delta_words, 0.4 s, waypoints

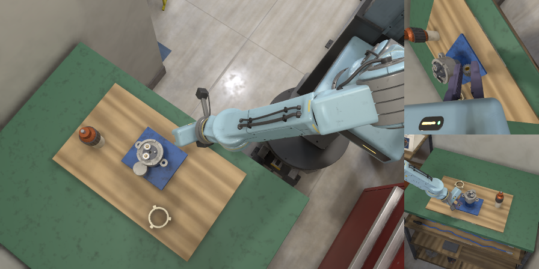R -46 860 225, -61 76 21, 76 49 42, 16. Base. Camera 975, 0 97 24, 100 0 0

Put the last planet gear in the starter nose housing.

R left 25 up 24 near 13 tipaway 16 ccw 17 tipleft 10 close 16 B500500500
